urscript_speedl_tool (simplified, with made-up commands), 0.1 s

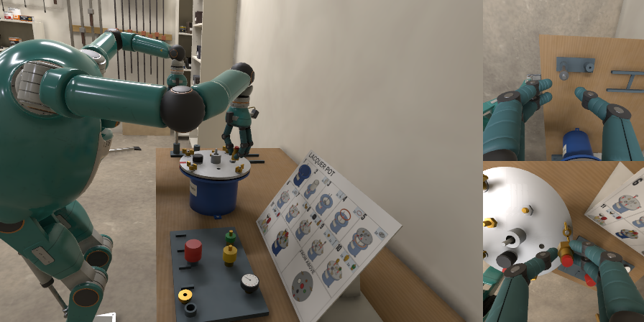R 11 326 898, 1 100 0, 73 0 -68, 15, tips 0 -16 145, 12 16 147, -12 16 146. L -276 312 1424, 1 100 0, 97 -1 24, 34, tips 0 26 145, 12 -25 147, -12 -25 146. Base. Camera 561, 3 37 93, 100 -9 0

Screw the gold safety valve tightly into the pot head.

right: speedl(in_tool([0.073, -0.032, -0.003, 0.03, 0.00, -1.83]), a=5)
right: rq_move(253)
right: set_thumb([0.000, 0.000, 0.000])
right: set_index([0.000, 0.000, 0.000])
right: set_middle([0.000, 0.000, 0.000])
left: speedl(in_tool([0.000, 0.000, 0.000, 0.00, 0.00, 0.00]), a=5)
left: rq_move(186)
left: set_thumb([0.000, 0.000, 0.000])
left: set_index([0.000, 0.000, 0.000])
left: set_middle([0.000, 0.000, 0.000])
set_base([0.000, 0.000, 0.00])
